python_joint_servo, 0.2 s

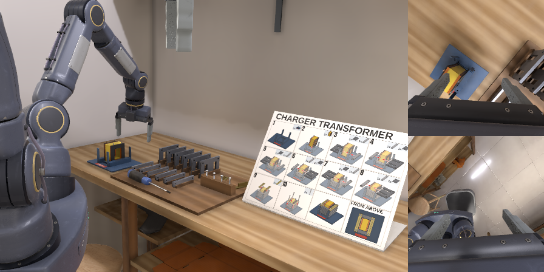R joints -92 14 -98 69 -6 111 -9, 346 -279 481, 0 0 -100, 0 -100 0, 110. L joints 29 21 -27 95 -18 42 26, 309 599 116, -3 22 -97, 91 -39 -12, 110. Torso joints 526. Base. Camera 260 -889 493, 20 95 -25, 98 -20 3
right.servo_j([-1.608, 0.248, -1.719, 1.201, -0.110, 1.936, -0.152])
right.gripper.move(0.110)
left.servo_j([0.502, 0.360, -0.468, 1.665, -0.313, 0.732, 0.446])
left.gripper.move(0.110)
torso.move(0.526)
base.move(0.000, 0.000, 0.000)

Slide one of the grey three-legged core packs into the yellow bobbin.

right.servo_j([-1.606, 0.247, -1.717, 1.202, -0.110, 1.936, -0.152])
left.servo_j([0.280, 0.456, -0.604, 1.648, -0.459, 0.707, 0.950])
